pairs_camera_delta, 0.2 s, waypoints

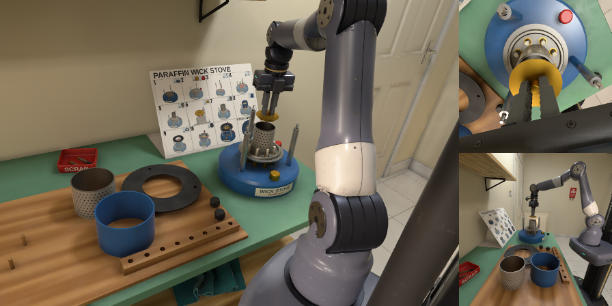R 118 -128 1039, -11 85 52, 97 -3 26, 13. Base. Camera 650, 10 -85 -51

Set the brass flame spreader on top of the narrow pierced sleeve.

position x=-3 y=+21 z=+12 rotation rx=-0.1 ry=+0.0 rz=+0.0 grip=-4 | base forward=+0 left=+0 turn_left=+0.0
